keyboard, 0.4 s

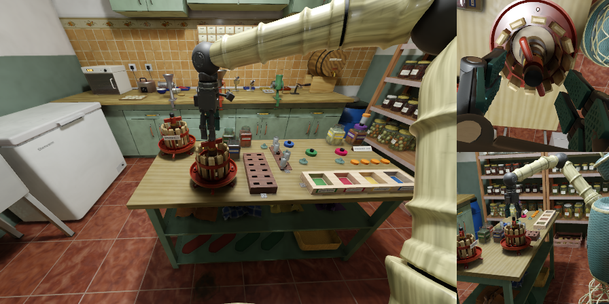R -66 247 526, -1 100 0, -14 0 -99, 70. Base. Head -9 33. Camera 489, 0 54 84, 100 0 0

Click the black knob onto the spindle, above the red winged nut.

> d25 r58 s5 x1
